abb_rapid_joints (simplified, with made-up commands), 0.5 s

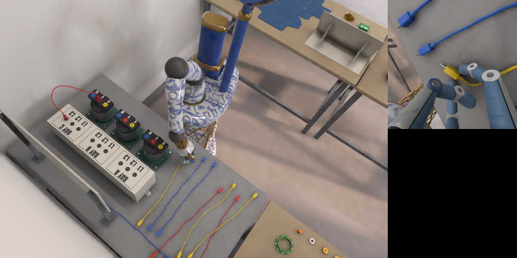R joints 5 32 19 127 20 27 60, 377 148 18, -13 31 -94, 37 -87 -34, 32, tips 0 28 102, 19 11 146, -20 11 146. Torso joints 512. Base. Camera 1003 319 1488, -47 -13 -87, -42 91 8
MoveAbsJ [5.4,32.4,19.2,127.4,20.0,27.3,60.1], v10, fine, tool0;
g_MoveTo 32.4;
Set_thumb [0.0,28.3,102.1];
Set_index [19.1,10.7,146.3];
Set_middle [-19.6,11.1,146.3];
Set_torso [511.9];
Set_base [0.0,0.0,0.0];

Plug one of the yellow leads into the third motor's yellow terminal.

MoveAbsJ [5.4,32.6,19.3,127.4,20.0,27.1,60.1], v10, fine, tool0;
g_MoveTo 6.5;
Set_thumb [0.0,28.2,102.2];
Set_index [8.2,4.8,144.4];
Set_middle [-4.4,3.1,139.3];
